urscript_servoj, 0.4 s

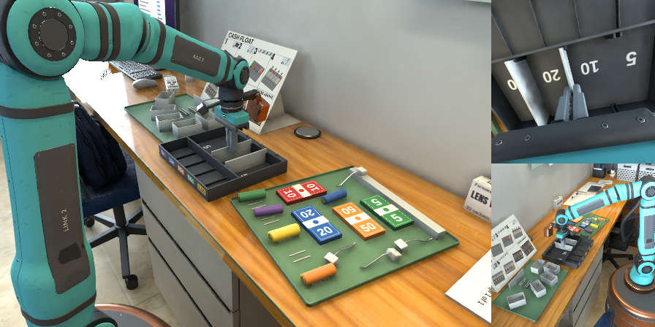R joints -36 4 112 0 65 24, 546 351 44, -1 -1 -100, -21 98 0, 3. Camera 198 -577 561, 34 80 -50, 92 -39 0
servoj([-0.6268, 0.0612, 1.9468, -0.0013, 1.1384, 0.4136])
rq_move(248)

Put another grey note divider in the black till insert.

servoj([-0.6276, 0.0636, 1.9508, -0.0010, 1.1332, 0.4142])
rq_move(218)
